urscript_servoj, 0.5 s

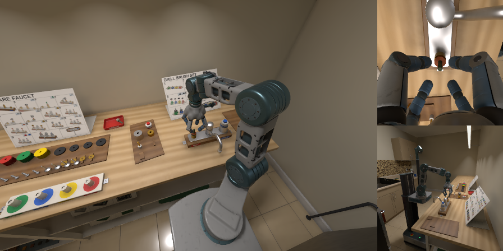R joints 50 -67 5 109 0 66 -118, 488 -27 138, 0 0 -100, -72 70 0, 49, tips 0 -34 157, 34 0 157, 0 34 157, -34 0 157. Torso joints 571. Base. Head -16 47. Camera 17 141 683, 65 -19 -73, -28 -96 0
servoj([0.8655, -1.1657, 0.0829, 1.8973, -0.0033, 1.1597, -2.0676])
rq_move(177)
set_thumb([0.000, -0.034, 0.157])
set_index([0.034, 0.000, 0.157])
set_middle([0.000, 0.034, 0.157])
set_ring([-0.034, 0.000, 0.157])
set_torso([0.571])
set_base([0.000, 0.000, 0.0000])
set_head([-0.2792, 0.8215])

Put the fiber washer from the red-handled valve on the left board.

servoj([0.8756, -1.1769, 0.1484, 1.9822, -0.0008, 1.0100, -2.0685])
rq_move(192)
set_thumb([0.000, -0.029, 0.156])
set_index([0.027, 0.000, 0.156])
set_middle([0.000, 0.028, 0.156])
set_ring([-0.028, 0.000, 0.156])
set_head([-0.2772, 0.8204])
